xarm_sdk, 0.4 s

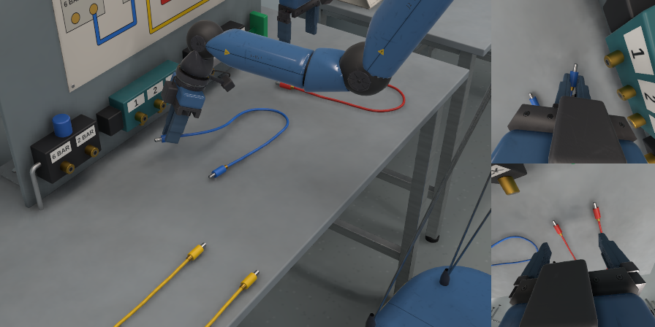R 564 11 121, 0 0 -100, 0 -100 0, 94. L 573 433 65, 20 32 -93, 84 -54 0, 14. Base. Camera -362 1274 955, 52 -60 -61, -76 -65 -1
right.set_servo_cartesian([564.0, 10.9, 121.2, 180.0, 0.0, 0.0])
right.set_gripper_position(850)
left.set_servo_cartesian([573.4, 433.3, 65.0, -179.8, -22.1, 57.6])
left.set_gripper_position(127)
base.move(0.0, 0.0, 0.0)

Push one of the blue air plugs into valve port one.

right.set_servo_cartesian([563.9, 11.0, 121.3, 180.0, 0.0, 0.0])
left.set_servo_cartesian([569.9, 436.9, 76.5, -180.0, -22.5, 40.5])
left.set_gripper_position(0)
base.move(0.2, 0.0, 0.0)
